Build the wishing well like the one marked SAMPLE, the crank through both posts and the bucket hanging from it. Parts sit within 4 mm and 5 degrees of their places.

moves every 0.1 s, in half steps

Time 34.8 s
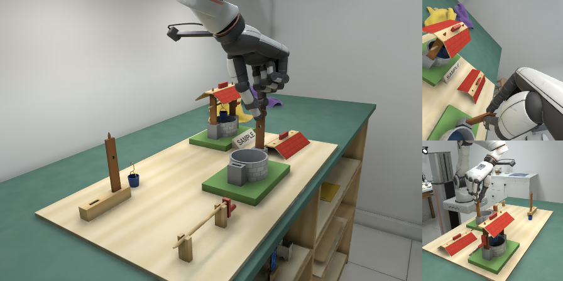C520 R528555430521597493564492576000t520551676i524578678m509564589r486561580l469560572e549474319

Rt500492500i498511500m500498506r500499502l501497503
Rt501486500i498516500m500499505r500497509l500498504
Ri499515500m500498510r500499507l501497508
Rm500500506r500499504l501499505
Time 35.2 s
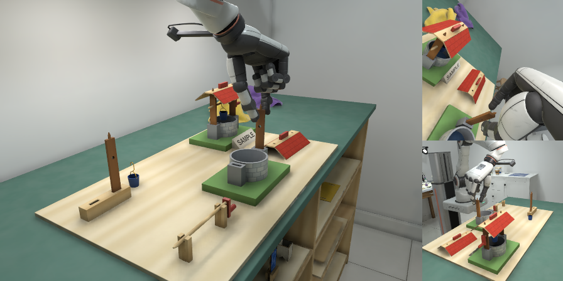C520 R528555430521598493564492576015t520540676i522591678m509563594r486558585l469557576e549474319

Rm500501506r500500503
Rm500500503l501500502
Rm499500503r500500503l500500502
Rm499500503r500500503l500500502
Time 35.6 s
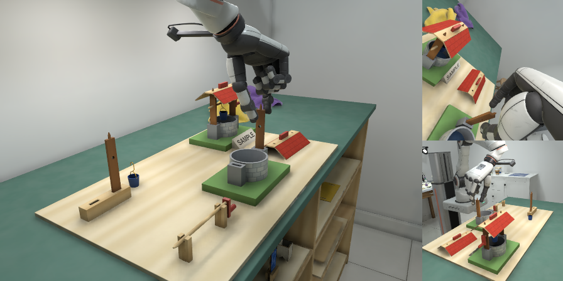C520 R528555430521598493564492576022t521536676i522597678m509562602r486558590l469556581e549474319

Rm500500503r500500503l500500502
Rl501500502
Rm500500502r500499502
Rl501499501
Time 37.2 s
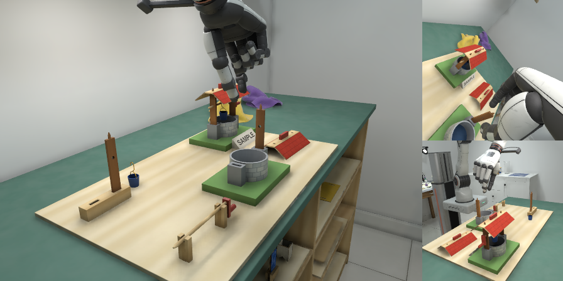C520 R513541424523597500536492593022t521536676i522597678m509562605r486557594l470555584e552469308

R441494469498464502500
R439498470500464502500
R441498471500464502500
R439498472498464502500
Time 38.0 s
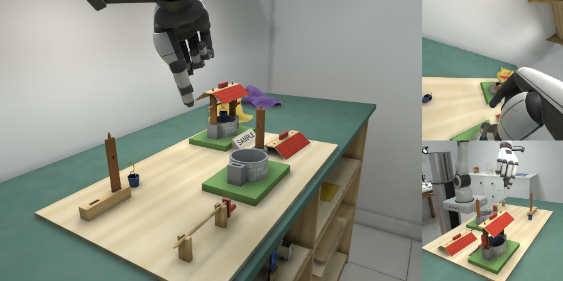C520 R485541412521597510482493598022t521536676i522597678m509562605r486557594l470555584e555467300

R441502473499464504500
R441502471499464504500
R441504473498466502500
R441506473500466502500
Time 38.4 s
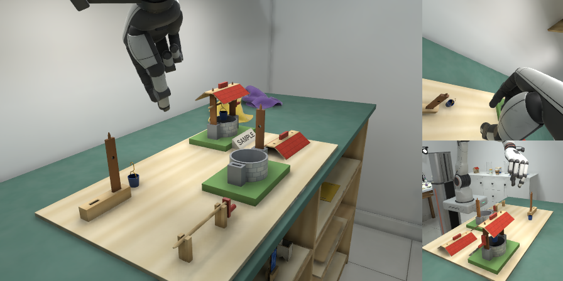C520 R472541407517597515457494590022t521536676i522597678m509562605r486557594l470555584e555467299

R441508471500464502500
R443510473498464502500
R444512475498464502500
R448516476498466502500
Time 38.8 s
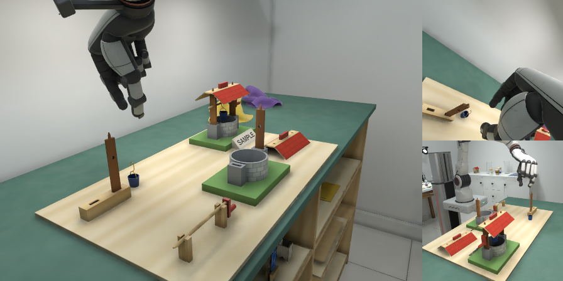C520 R459544401513597518434495575022t521536676i522597678m509562605r486557594l470555584e553467300

R457518480498470502500
R469518486498476502500
R480514492498484502500
R491508496498492502500
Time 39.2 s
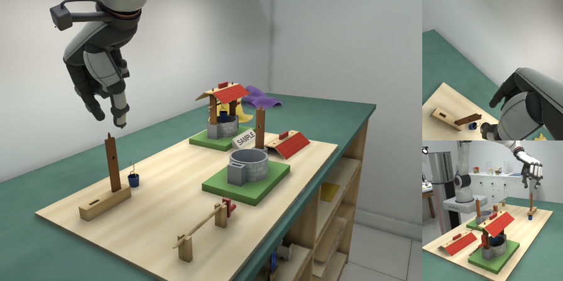C520 R451548398510598520421495562022t521536676i522597678m509562605r486557594l470555584e551468301

R500504498
hold
hold
R502498500
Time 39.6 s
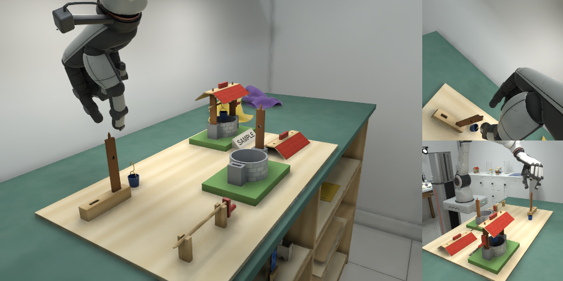C520 R450548398508598519421495561022t521536676i522597678m509562605r486557594l470555584e551468302

hold
R502500500t500501501i499497500
R502510498t501507501i500495500
R502520498t501509500i500495500
R500526500t500506500i500494500
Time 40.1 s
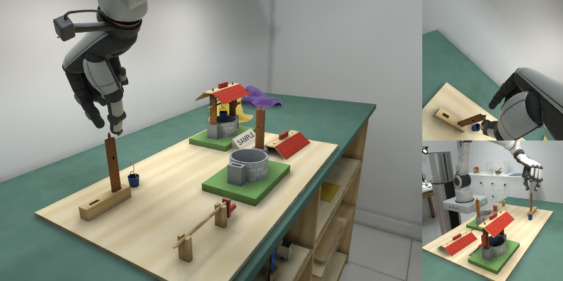C520 R450551398508598519421495561013t522543677i522592678m509562605r486557594l470555584e550468302

R500528500t500504500i500495500
R502528500t500502499i500496499m500500499r500500499
R502528500t500501500i500498500m500499500r499500500
R502524500t500502499i500496499m500500499r500500499
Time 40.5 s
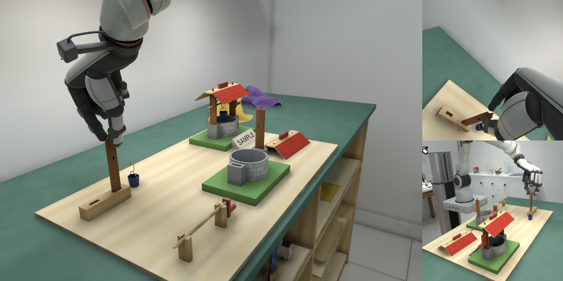C520 R450558398508598519421495561008t522546676i522587678m509562605r485557594l470555584e549469303

R502518498t500506499i501493499m500500496r500501496l500501497
R502508498t499500500i500501500m500500501r501500500l500501500
R504502499i499503501m500500502r500500502l500500501
Rt500497501i499504501
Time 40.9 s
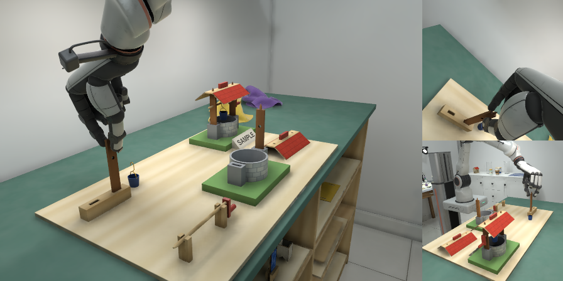C520 R450560398508598519421495561006t521547676i522587678m509562605r486557594l470556584e549469303

R502498500t500501500i500498500
Rt500504500i500495500
Rt500505500i500495500
Ri501495500
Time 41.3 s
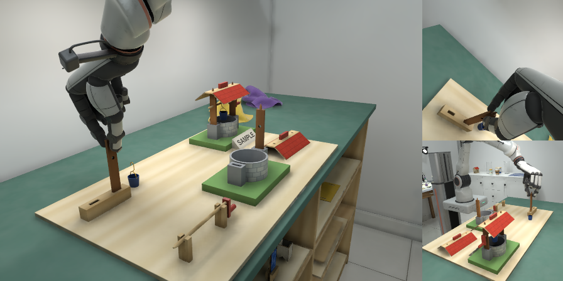C520 R450560398508598519421495561000t521551676i522582678m509562605r486557594l469556584e548469303

Rt500504500i501494500
Rt500504500i501495500
Rt500504500i500494500
Rt500501500i500498499
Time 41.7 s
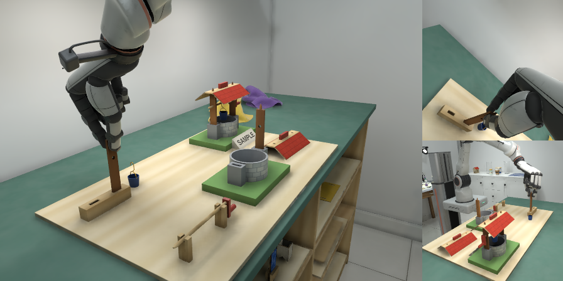C520 R450560398508598519421495561000t521553677i523578679m509562605r486557594l469556584e548469303

Rt501504498i501494497m500500498r500500498l501500498
Rt501507497i501492496m500499495r500500496l501501496
Ri501493498r500500496
Rm500500495r500500496l501501496
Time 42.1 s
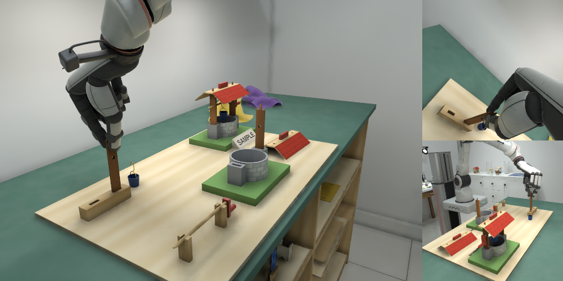C520 R450560398508598519421495561000t521554676i523577678m509561601r486557590l470556581e548469303

Rm500500495r500500496l501501497
Rm500500496r500501496l501501497
Rm500500496r500501496l500501497
Rm500500496r500501496l500501497
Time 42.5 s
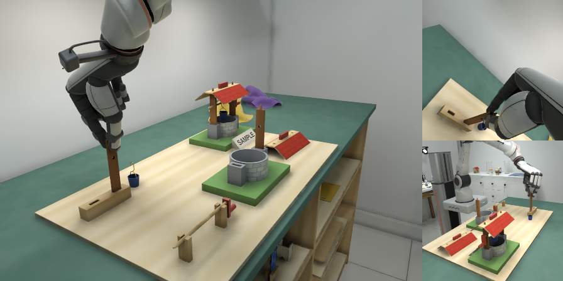C520 R450560398508598519421495561000t521554676i523576678m509561595r486558585l470558576e548469303

Rm500500496r500501496l500501497
Rm500501496r499501496l500501497
R504496501
Rm500502498r499502498
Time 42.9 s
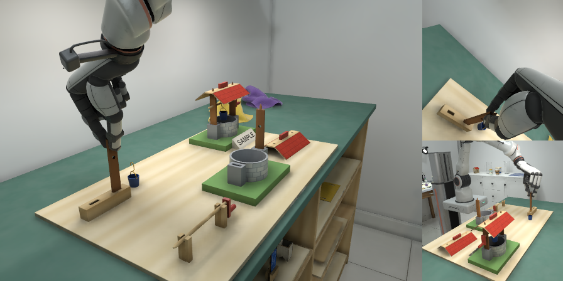C520 R450560398508598519421495561000t521553676i523576678m509563591r486559581l469559573e549469303

hold
hold
R502486498
R502472498
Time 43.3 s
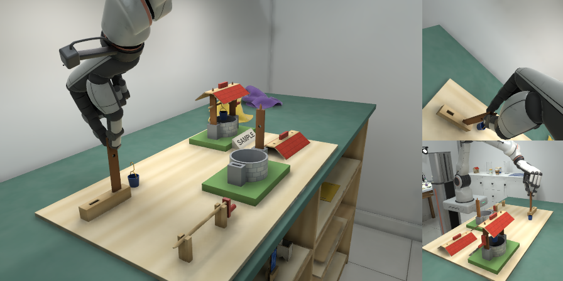C520 R450558398508598519421495561000t521553676i523576678m509564590r485560580l469559573e549469303

R502458498
R504456499
R513458502500510500500
R525466503500524500500
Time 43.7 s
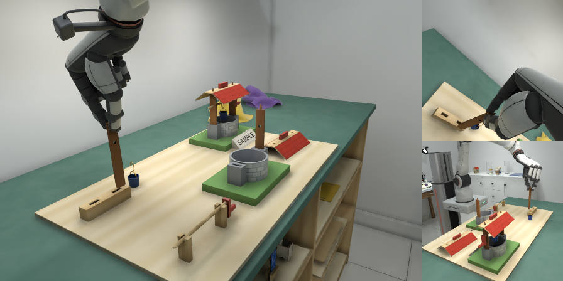C520 R452550398509598519424495565000t521554676i523576678m509564590r485560580l469559573e551468301

R536472505500530500500
R544474507500534498500
R546478507500536498500
R546480507502536500500
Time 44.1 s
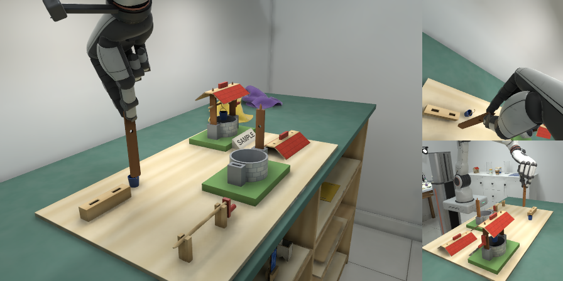C520 R461545400513598516443495582000t521554676i523576678m509564590r485560580l469559573e553467299

R551484508502536498500
R553486508500534498500
R551488508500534498500
R550490506500534498500
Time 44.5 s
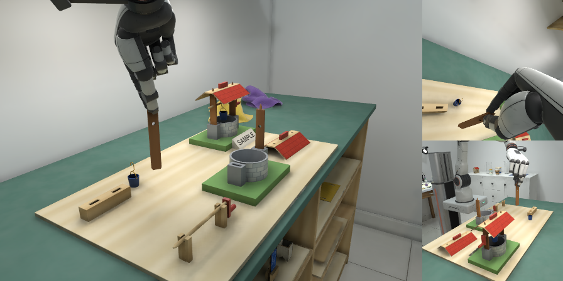C520 R472542401517598512467494594000t521554676i523576678m509564590r485560580l469559573e555466297

R548490507499536496500
R551490508499536496500
R551492508502534498500
R553494508502534498500
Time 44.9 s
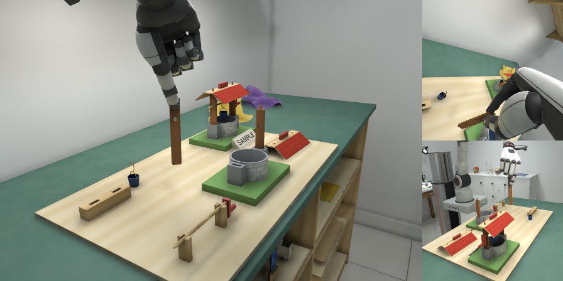C520 R483540402519598507492494600000t521554676i523576678m509564590r485560580l469559573e555466297

R553494508500536498500
R553494510499536496500
R553496510499534496500
R553498510500534498500
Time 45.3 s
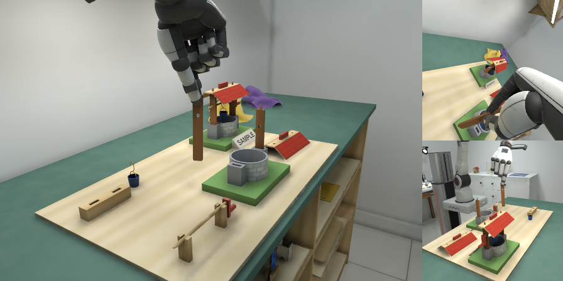C520 R494539404521598502519494598000t521554676i523576678m509564590r485560580l469559573e555467298

R555498509500536498500
R553500508499536496500
R551504508499534496500
R551506508500534498500
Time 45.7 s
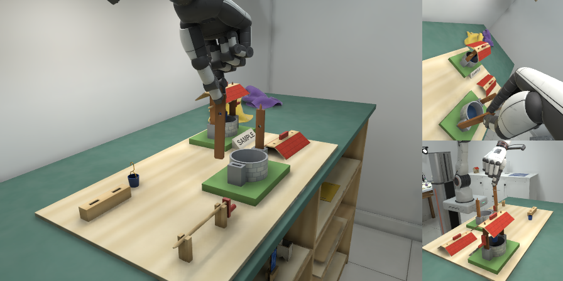C520 R505539406521598496544494590000t521554676i523576678m509564590r485560580l469559573e553467301

R544512507498530498500
R534516505498526498500
R523514503500520498500
R515508501500512498500
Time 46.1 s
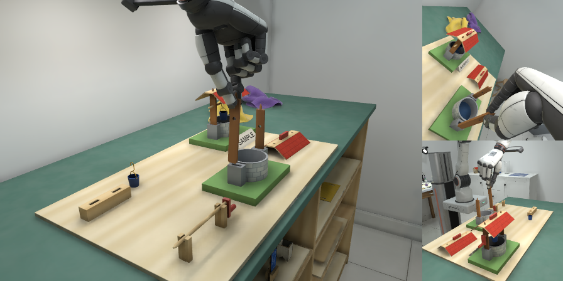C520 R512542406520598492559494581000t521554676i523576678m509564590r485560580l469559573e552468304

R508504500500506498500
hold
hold
hold
R502500500502500498500
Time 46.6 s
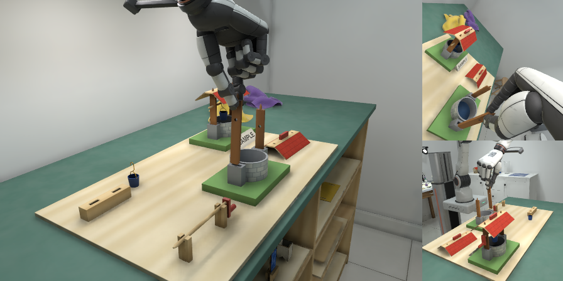C520 R512542407521598492560494580000t521554676i523576678m509564590r485560580l469559573e551469305

R502502502505500495500
R502506502505500495500
R502508500504500497500
R502510500
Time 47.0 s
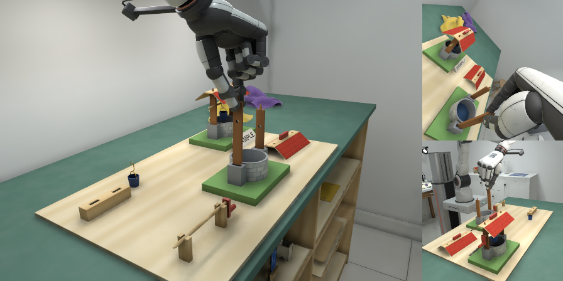C520 R513543407524597495560490579000t521554676i523576678m509564590r485560580l469559573e551469305

R502510500
R502510500
R502510498
R502510498
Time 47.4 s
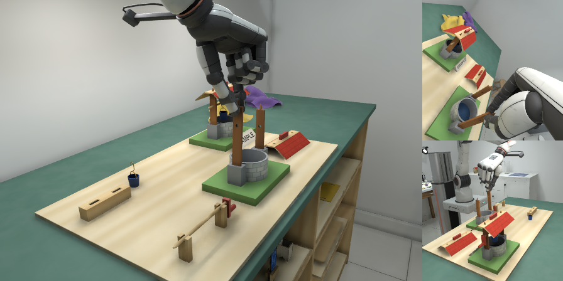C520 R513546407524597495560490579000t521554676i523576678m509564590r485560580l469559573e550469306

R502510498
R502510500
R502510500
R502510498
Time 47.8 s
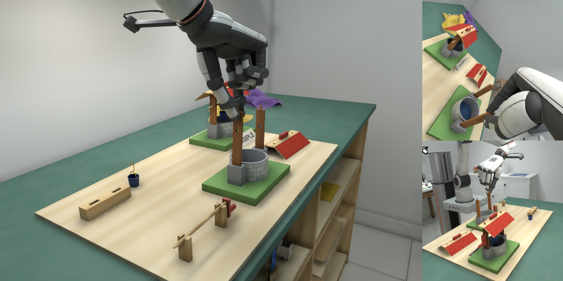C520 R513548407524597495560490579000t521554676i523576678m509564590r485560580l469559573e550469306

R502510498
R502510498
R502510500
R500508500
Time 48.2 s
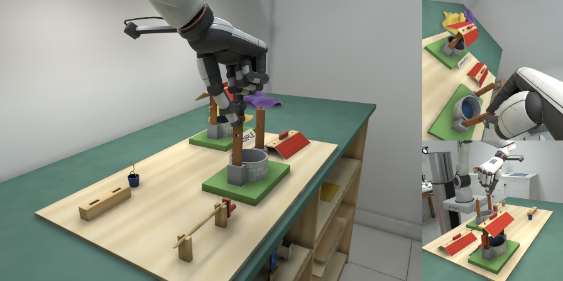C520 R513551407524597495560490579000t521554676i523576678m509564590r485560580l469559573e550469306

R500510500
R502510498
R502510498
R502508498
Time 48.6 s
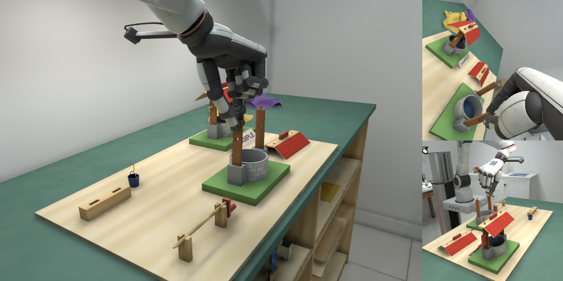C520 R513553407524597495560490579000t521554676i523576678m509564590r485560580l469559573e549469307

hold
R502498500
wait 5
Rt501506499m500500499r500501499l500500499
Rt500503500i500497499
Rt500500499i500501500m500500501r500499500l500500501
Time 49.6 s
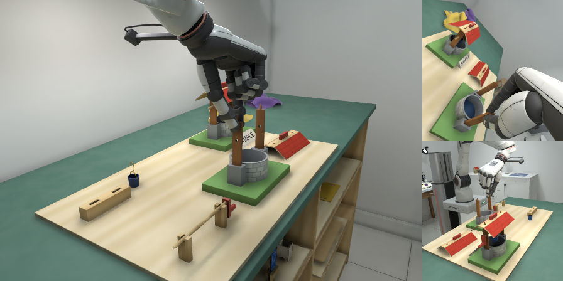C520 R513554407524597495560490579000t521553676i523576678m509564589r486561579l469559572e549469307

Rt500499499m500500501r500499500l500500501
Rt500499500i500502500
Rt500498500i499502500l501500500
Rt500497500i499504500
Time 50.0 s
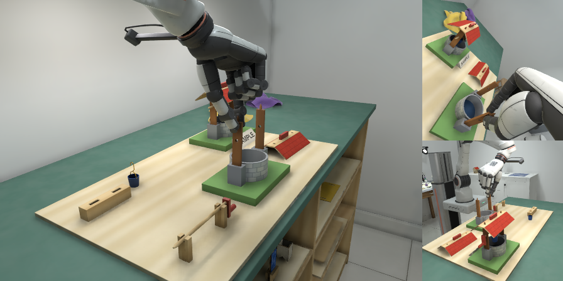C520 R513554407524597495560490579000t521551676i523578678m509564590r486560580l468559573e549469307

Rt500491500i498511500m500498505r500499502l501499502
Rt500486501i498516500m500500506r500498509l502496505
Rt501487501i499514500m500499509r500500507l502496506
Rt501494500m499501506r500499504l501499507
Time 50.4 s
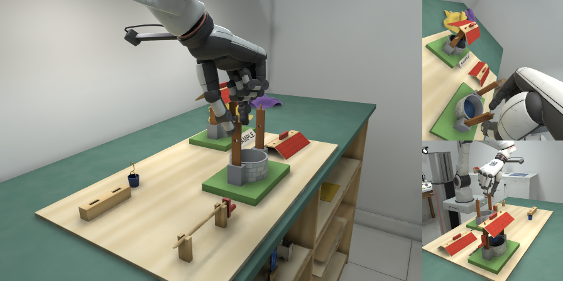C520 R513554407524597495560490579019t521538677i521593678m509563597r486558587l470555578e549469307

Rt500498500m499500503r500500503l500500505
Rm500500503r500500503l500501504
Rm500500503r500500503l500500503
Rr500500503
